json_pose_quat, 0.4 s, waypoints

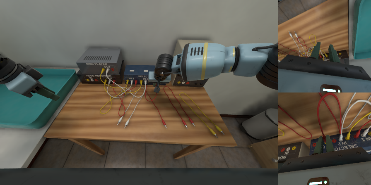R 624 -107 73, 40 -1 -92, 4 100 0, 11. L 432 336 203, 21 -14 -97, 58 82 0, 28. Base. Head 0 49. Camera 202 0 480, 66 0 -75, 0 -100 0
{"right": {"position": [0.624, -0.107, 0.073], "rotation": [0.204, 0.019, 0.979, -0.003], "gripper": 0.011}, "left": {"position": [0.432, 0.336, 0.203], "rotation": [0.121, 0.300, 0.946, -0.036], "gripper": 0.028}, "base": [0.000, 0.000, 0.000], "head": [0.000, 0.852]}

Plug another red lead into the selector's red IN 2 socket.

{"right": {"position": [0.627, -0.108, 0.072], "rotation": [0.204, 0.018, 0.979, -0.003], "gripper": 0.000}}
